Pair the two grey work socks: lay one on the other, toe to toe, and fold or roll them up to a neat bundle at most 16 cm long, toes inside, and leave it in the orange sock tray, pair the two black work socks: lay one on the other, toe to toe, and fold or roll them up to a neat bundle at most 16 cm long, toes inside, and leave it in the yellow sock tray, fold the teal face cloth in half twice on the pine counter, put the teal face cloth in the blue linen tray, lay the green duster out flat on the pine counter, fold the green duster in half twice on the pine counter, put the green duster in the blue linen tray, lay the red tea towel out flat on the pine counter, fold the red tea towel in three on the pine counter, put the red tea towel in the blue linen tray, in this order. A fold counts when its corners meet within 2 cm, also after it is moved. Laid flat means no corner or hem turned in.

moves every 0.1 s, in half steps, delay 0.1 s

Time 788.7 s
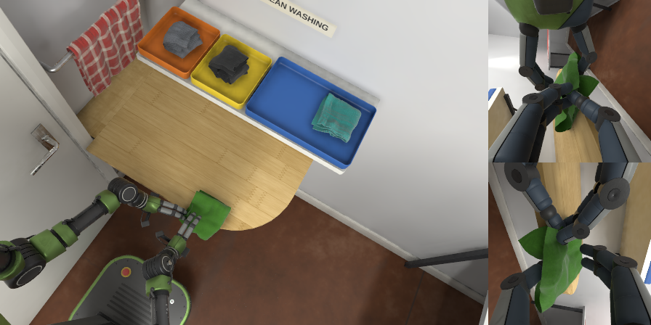C569 R496816312548521585510402518031t500476645i512524647m488524646e485753190 L485816317593528477473596506000t500505645i512496647m488500647e383757267

R498496496
Rt500502500i500499500m500499500
Rt500501500m500499500
Rt500504499i500496499m500496499
Rt500499500i500501500m500501500
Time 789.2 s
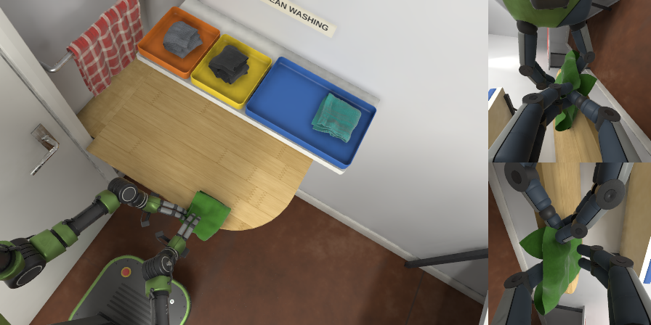C569 R496815312548521585510402518021t500481645i512519646m488519646e486753190 L485816317593528477473596506000t500505645i512496647m488500647e383757267

Rt500503499i500497499m500498499
Rt500498501i500501501m500501501
Rt500499501
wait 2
R498500499499500502500i500499500m500499500
R498502499495500503500t500504499i500496499m500496499
R498504499492500504500t500504500i500496500m500496500
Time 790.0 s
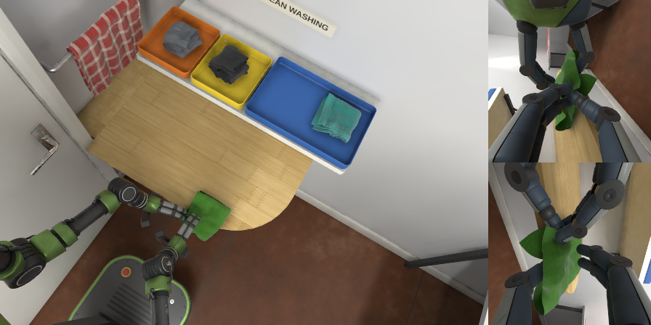C569 R496816312548522585511402519022t500480646i512518647m488519647e486753190 L485816317593528477473596506000t500505645i512496647m488500647e383757267

R498504499491500505500t500504499i500497499m500497499
R498504499491500505500t500508497i500494498m500494498
R498504499491500505500t500504500i500495500m500495500
R498504499491500505500i500497501m500497501
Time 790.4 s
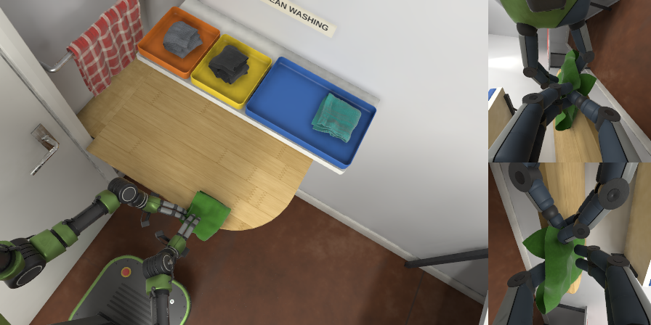C569 R496816312548526584513404523012t500485644i512514646m488515646e485753190 L485816317593528477473596506000t500505645i512496647m488500647e383757267

R498504499489500507500t500501502i500498501m500498501
R498504499489500507500t500503500i500496500m500496500
R498504499491500505500t500504500i500495500m500495500
Rt500505500i500495500m500495500
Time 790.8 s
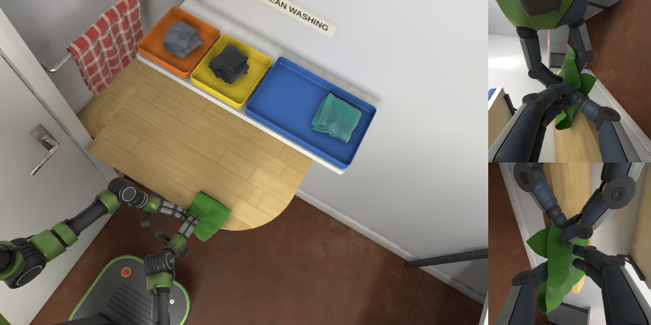C569 R496818312547533582517406529004t500489645i512509646m488510646e484753191 L485816317593528477473596506000t500505645i512496647m488500647e383757267

R498500499496498502500t500504500i500495500m500495500
Rt500505500i500495500m500494500
Rt500506500i500494500m500494500
R500500497500500500500t500503499i500496499m500495499
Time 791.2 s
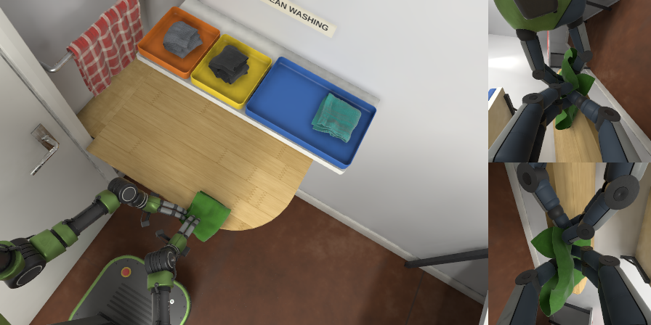C569 R496818312546536581518407531000t500491647i512506648m488507648e484753191 L485816317593528477473596506000t500505645i512496647m488500647e383757267

Rt500510495i500491496m500491496
Rt500517491i500486493m500485493
Rt500521489i500484492m500483491
Rt500521490m500483492
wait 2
L498496499m500512494
L500494500t500489495i500509496m500506496
L501492498t500502499i500497499m500494499
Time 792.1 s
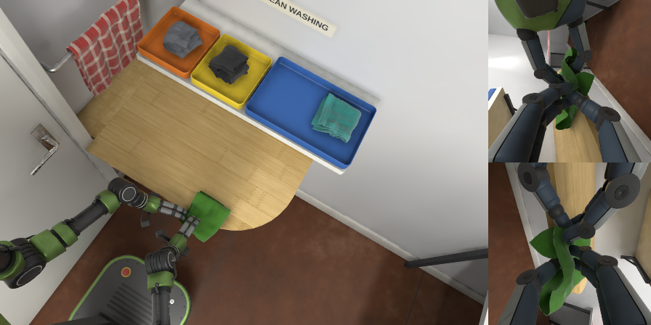C569 R496818312546536581518407531000t500491647i512505648m488507648e484753191 L485816317593528477473596506000t500505645i512496647m488500647e383757267

L501492498t500503500m500494500
L501492498t500512500i500488499m500487500
L498492499t500507501i500494500m500495501
Lt500511500i500489500m500490500
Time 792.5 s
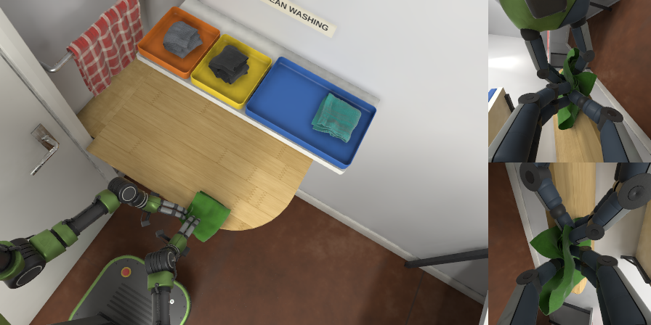C569 R496818312546536581518407531000t500491647i512505648m488507648e484753191 L485815317593528477473596506000t500509645i512492646m488493646e383757267

L497492500t500504500i500496500m500495500
L494492501t500506500i500494500m500492500
L492492501
L487492503t500505500i500495500m500494500
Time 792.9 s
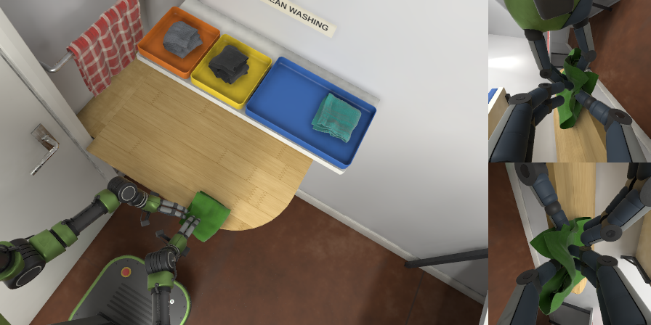C569 R496818312546536581518407531000t500491647i512505648m488507648e484753191 L484814317593528477473596506019t500519646i512483646m488483647e382757267

L487492503
L486492504t500504500i500496500m500495500
L486492504t500504500i500496500m500496500
L483492505502500501500i500496500m500496500
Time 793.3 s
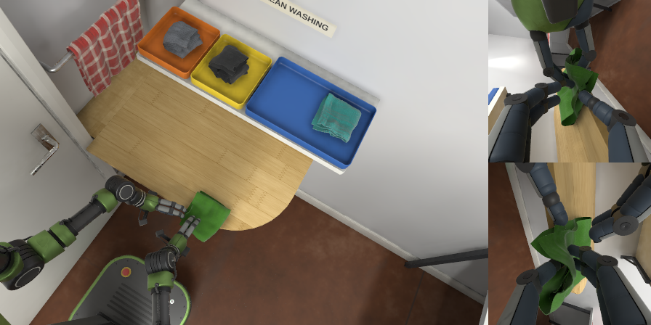C569 R496818312546536581518407531000t500491647i512505648m488507648e484753191 L483813318593528477473596506028t500523646i512478646m488478647e382757266

L483492505500500503500t500504500i500496500m500496500
L483494505
L483494505500500503500t500503500i500496500m500497500
L482494506502500504500t500502500
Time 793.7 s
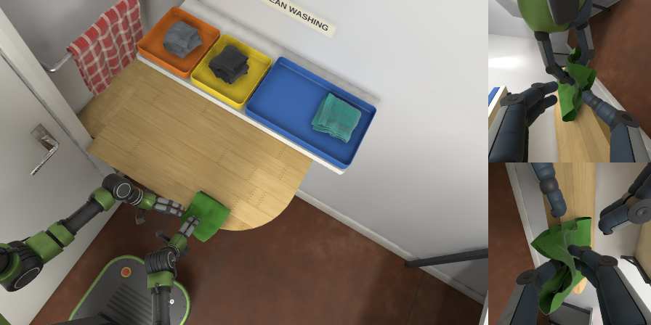C569 R496818312546536581518407531000t500491647i512505648m488507648e484753191 L480812319593529478472596506037t500528646i512474646m488474647e381756265

L481492505502500504500t500503500i500497500m500497500
L479492506502500504500
L479492506502500504500t500503500i500497500m500497500
L478492508502500504500
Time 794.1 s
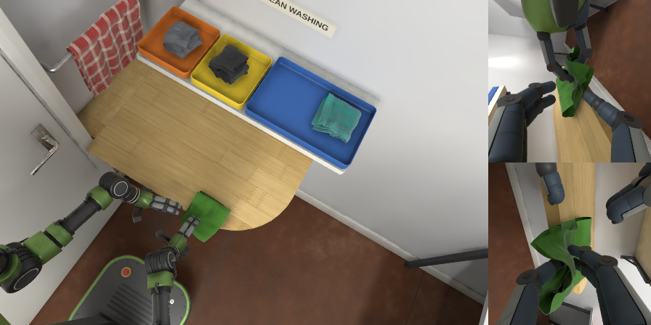C569 R496818312546536581518407531000t500491647i512505648m488507648e484753191 L477811320592531478470595507043t500531646i512471646m488471647e381756264

L478492508t500503500i500497500m500497500
L477494510500500503500
L477494510499500504500i500498500m500498500
L482494506
